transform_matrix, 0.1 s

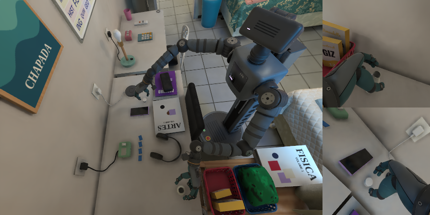R 632 -262 815, 0 0 -100, 100 5 0, 47, tips 15 16 124, 24 78 125, 6 78 125, -10 40 66, -21 40 59. L 577 399 901, 77 23 -60, 27 -96 -3, 58, tips 15 -10 124, 24 -83 125, 6 -83 125, -10 -40 66, -22 -40 59. Camera 578 407 1739, -4 -50 -87, -95 29 -12
right matrix: -0.046 0.999 0.001 0.632 0.999 0.046 -0.001 -0.262 -0.001 0.001 -1.000 0.815; gripper: 0.047; thumb: 0.015 0.016 0.124; index: 0.024 0.078 0.125; middle: 0.006 0.078 0.125; ring: -0.010 0.040 0.066; little: -0.021 0.040 0.059
left matrix: 0.579 0.272 0.768 0.577 0.142 -0.962 0.233 0.399 0.803 -0.026 -0.596 0.901; gripper: 0.058; thumb: 0.015 -0.010 0.124; index: 0.024 -0.083 0.125; middle: 0.006 -0.083 0.125; ring: -0.010 -0.040 0.066; little: -0.022 -0.040 0.059

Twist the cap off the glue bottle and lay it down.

right matrix: -0.046 0.999 -0.001 0.632 0.999 0.046 0.000 -0.262 0.000 -0.001 -1.000 0.847; gripper: 0.046; index: 0.024 0.077 0.125; little: -0.021 0.039 0.059
left matrix: 0.580 0.271 0.768 0.567 0.141 -0.962 0.233 0.390 0.803 -0.027 -0.596 0.937; thumb: 0.015 -0.011 0.124; ring: -0.010 -0.040 0.065; little: -0.021 -0.040 0.059
